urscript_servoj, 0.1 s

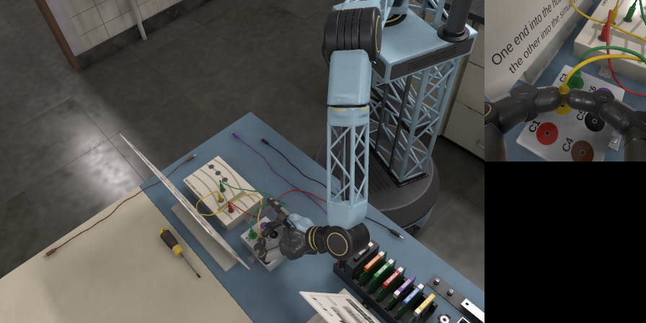R joints -48 69 11 74 109 -77 53, 692 480 80, 59 -61 -53, -72 -70 -1, 4, tips 0 -16 159, 30 107 171, 0 11 161, -30 107 171. Torso joints 577. Base. Camera 817 1086 1157, -12 -63 -77, -93 34 -13
servoj([-0.8361, 1.1997, 0.1844, 1.2845, 1.9063, -1.3387, 0.9229])
rq_move(249)
set_thumb([0.000, -0.016, 0.159])
set_index([0.030, 0.107, 0.171])
set_middle([0.000, 0.011, 0.161])
set_ring([-0.030, 0.107, 0.171])
set_torso([0.577])
set_base([0.000, 0.000, 0.0000])

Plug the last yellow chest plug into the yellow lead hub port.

servoj([-0.8412, 1.2115, 0.1803, 1.2753, 1.9022, -1.3426, 0.9291])
rq_move(255)
set_thumb([0.000, -0.009, 0.154])
set_index([0.030, 0.108, 0.171])
set_middle([0.000, 0.000, 0.155])
set_base([0.000, 0.000, 0.0001])
